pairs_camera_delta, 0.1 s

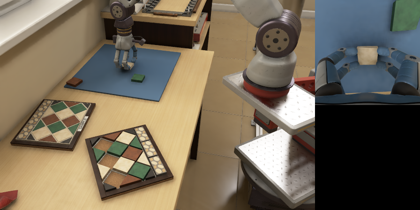R -134 -173 1341, 1 81 58, -30 56 -77, 40, tips 19 -28 131, 18 28 130, -18 28 130, -18 -28 130. Base. Camera 670, 0 -81 -59

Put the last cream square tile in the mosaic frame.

position x=-1 y=-7 z=-14 rotation rx=+0.0 ry=+0.2 rz=+0.1 grip=-15 thumb thumb_x=+0 thumb_y=+4 thumb_z=-1 index index_x=+0 index_y=-6 index_z=-2 middle middle_x=+0 middle_y=-5 middle_z=-2 ring ring_x=+0 ring_y=+5 ring_z=-1 | base forward=+0 left=+0 turn_left=+0.0
